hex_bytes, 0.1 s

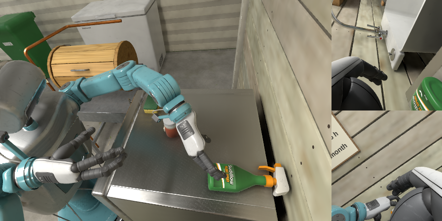R -192 316 233, 65 18 74, 76 -8 -64, 96, tips 15 -12 123, 21 106 124, 4 106 125. L 52 464 257, 58 81 -6, -6 12 99, 96, tips 16 13 123, 22 -104 125, 4 -107 125. Camera 599, -12 71 69, 99 16 0

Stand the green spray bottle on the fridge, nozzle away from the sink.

8008007FF80080080000080080080080080080080080080082C7F58298097CD89E000800800800800800800800800800
